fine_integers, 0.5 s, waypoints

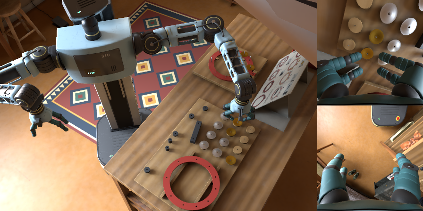R 356 -240 216, 0 0 -100, 0 100 0, 112, tips 19 -66 131, 19 66 131, -19 66 131, -19 -66 131. L 382 569 86, 0 0 -100, -33 -95 0, 30, tips 19 23 109, 19 -23 109, -19 -23 109, -19 23 109. Base. Camera 1079 186 1248, -58 3 -81, 15 99 -7
35607,-23974,21589,9,-31411,30,11170,1857,-6588,13114,1857,6570,13121,-1857,6570,13121,-1857,-6575,13119,38164,56935,8562,30975,-5191,-55,3033,1856,2336,10935,1857,-2317,10931,-1857,-2291,10903,-1857,2301,10886,0,0,0

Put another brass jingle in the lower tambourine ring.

35617,-23969,21582,7,-31400,28,11170,1857,-6583,13116,1857,6567,13122,-1857,6567,13122,-1857,-6567,13122,53273,50435,6575,30873,-5867,87,3063,1856,2349,10941,1857,-2340,10941,-1857,-2282,10895,-1857,2274,10965,4,0,-4
